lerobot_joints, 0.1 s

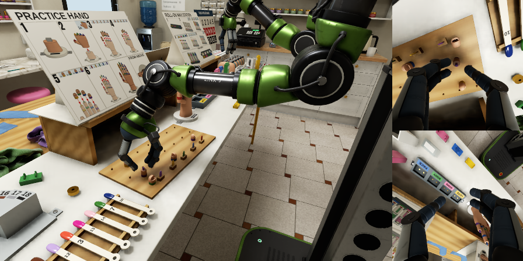R joints 17 5 119 -17 -87 -159, 494 -378 272, 0 -1 -100, -73 68 0, 45, tips 0 -31 146, 12 31 147, -12 31 147. L joints 3 2 85 -36 -67 -115, 504 301 52, -1 0 -100, 51 86 0, 25, tips 0 22 145, 12 -21 147, -12 -20 147. Torso joints 814. Base. Camera 171 727 433, 34 -82 -46, -92 -40 4
{"right_j1.pos": 16.6, "right_j2.pos": 5.1, "right_j3.pos": 118.8, "right_j4.pos": -16.8, "right_j5.pos": -87.0, "right_j6.pos": -158.7, "right_grip.pos": 36, "right_thumb_x.pos": 0.0, "right_thumb_y.pos": -31.4, "right_thumb_z.pos": 145.5, "right_index_x.pos": 11.5, "right_index_y.pos": 30.8, "right_index_z.pos": 146.8, "right_middle_x.pos": -11.5, "right_middle_y.pos": 30.7, "right_middle_z.pos": 146.8, "left_j1.pos": 2.9, "left_j2.pos": 1.5, "left_j3.pos": 85.4, "left_j4.pos": -35.7, "left_j5.pos": -66.9, "left_j6.pos": -115.0, "left_grip.pos": 20, "left_thumb_x.pos": 0.0, "left_thumb_y.pos": 21.6, "left_thumb_z.pos": 145.3, "left_index_x.pos": 11.5, "left_index_y.pos": -20.6, "left_index_z.pos": 146.9, "left_middle_x.pos": -11.5, "left_middle_y.pos": -20.1, "left_middle_z.pos": 146.6, "t1.pos": 814.3, "forward.pos": 0.0, "left.pos": 0.0, "turn_left.pos": 0.0}

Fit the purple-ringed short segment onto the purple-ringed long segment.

{"right_j1.pos": 16.6, "right_j2.pos": 5.1, "right_j3.pos": 118.9, "right_j4.pos": -16.8, "right_j5.pos": -87.0, "right_j6.pos": -158.7, "right_grip.pos": 36, "right_thumb_x.pos": 0.0, "right_thumb_y.pos": -31.3, "right_thumb_z.pos": 145.8, "right_index_x.pos": 11.5, "right_index_y.pos": 30.3, "right_index_z.pos": 147.2, "right_middle_x.pos": -11.5, "right_middle_y.pos": 30.3, "right_middle_z.pos": 147.2, "left_j1.pos": 2.8, "left_j2.pos": 2.0, "left_j3.pos": 81.5, "left_j4.pos": -36.6, "left_j5.pos": -64.2, "left_j6.pos": -112.7, "left_grip.pos": 20, "left_thumb_x.pos": 0.0, "left_thumb_y.pos": 21.0, "left_thumb_z.pos": 145.0, "left_index_x.pos": 11.5, "left_index_y.pos": -20.6, "left_index_z.pos": 146.4, "left_middle_x.pos": -11.5, "left_middle_y.pos": -20.6, "left_middle_z.pos": 146.7, "t1.pos": 814.3, "forward.pos": 0.0, "left.pos": 0.0, "turn_left.pos": 0.0}
